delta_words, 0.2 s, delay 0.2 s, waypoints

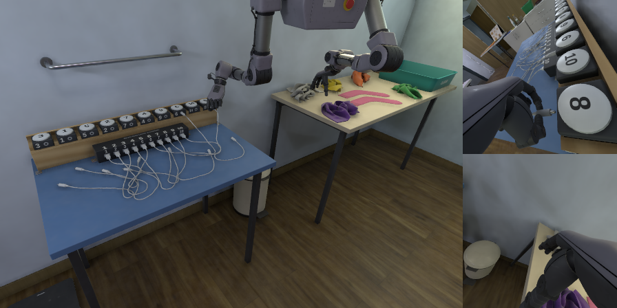R 503 490 1455, 0 100 0, -38 0 92, 96, tips 15 -12 123, 26 105 124, 5 106 125, -16 106 122, -40 102 103. L -71 594 1368, 6 100 5, 40 -7 91, 0, tips 14 -37 107, 22 -55 109, 5 -45 63, -12 -43 55, -28 -40 51. Base. Camera 695, 2 54 84, 100 -4 0

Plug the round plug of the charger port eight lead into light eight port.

L left 2 down 1 away 8 tipaway 2 cw 4 tipleft 1t505484491i499517488m500500500r500500500l500500500 B500500500
